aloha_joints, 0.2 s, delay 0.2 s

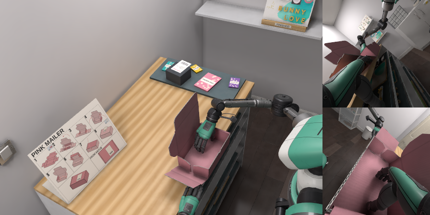R joints 70 60 -50 97 99 -72 -42, 539 -220 877, 3 0 -100, 34 94 1, 79, tips 15 0 124, 21 94 125, 4 93 125, -13 94 121, -27 92 108. L joints 72 53 -73 87 145 -55 -99, 525 90 827, 13 -56 -82, 15 83 -54, 96, tips 15 32 109, 21 -127 108, 5 -128 109, -13 -128 107, -30 -122 86. Torso joints 173. Base. Camera 297 831 2173, 30 -66 -69, -94 -33 -8
[1.258, 0.923, -1.275, 1.526, 2.527, -0.967, -1.720, 1.00, 0.015, 0.032, 0.109, 0.021, -0.127, 0.108, 0.005, -0.128, 0.109, -0.013, -0.128, 0.107, -0.030, -0.122, 0.086, 1.216, 1.043, -0.880, 1.694, 1.723, -1.262, -0.728, 0.82, 0.015, 0.000, 0.124, 0.021, 0.094, 0.125, 0.004, 0.093, 0.125, -0.013, 0.094, 0.121, -0.027, 0.092, 0.108, 0.173, 0.000, 0.000, 0.000]

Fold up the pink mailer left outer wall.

[1.354, 0.873, -1.292, 1.505, 2.491, -0.994, -1.514, 1.00, 0.015, 0.024, 0.115, 0.021, -0.122, 0.112, 0.004, -0.125, 0.111, -0.013, -0.123, 0.111, -0.029, -0.119, 0.091, 1.203, 1.029, -0.901, 1.670, 1.708, -1.262, -0.739, 0.79, 0.016, 0.004, 0.125, 0.021, 0.093, 0.125, 0.003, 0.096, 0.128, -0.013, 0.093, 0.121, -0.027, 0.095, 0.107, 0.171, 0.000, 0.000, 0.000]
